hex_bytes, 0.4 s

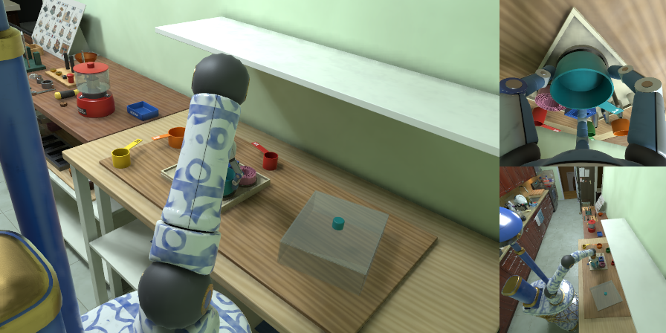R -45 651 993, 0 98 18, -84 -10 53, 86, tips 0 -52 146, 44 24 146, -44 24 146. Base. Camera 1585, 3 52 85, 100 -6 0

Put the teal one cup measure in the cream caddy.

80781483F80080080080C800800800800800800800800800800800800
